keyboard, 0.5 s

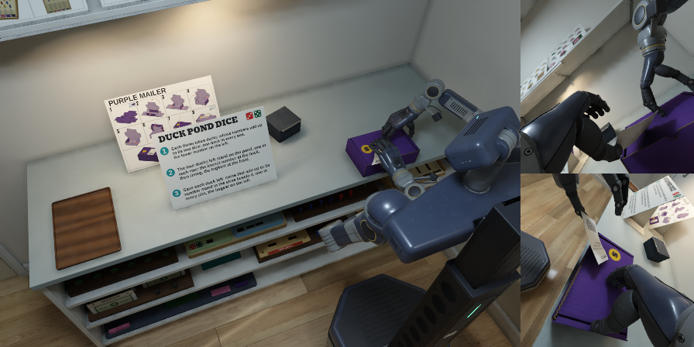R 542 1195 1163, 13 99 2, -98 13 -18, 80, tips 15 -1 124, 21 95 125, 4 94 125, -13 95 122, -27 96 107. L 432 1136 1027, -27 62 74, 21 79 -58, 65, tips 16 -4 123, 21 -84 125, 4 -84 125, -12 -85 122, -28 -86 110. Base. Camera 1290, -1 77 64, 100 1 0

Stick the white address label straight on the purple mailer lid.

R> d9 f6 s24 L> x6 thumb 0 -5 1
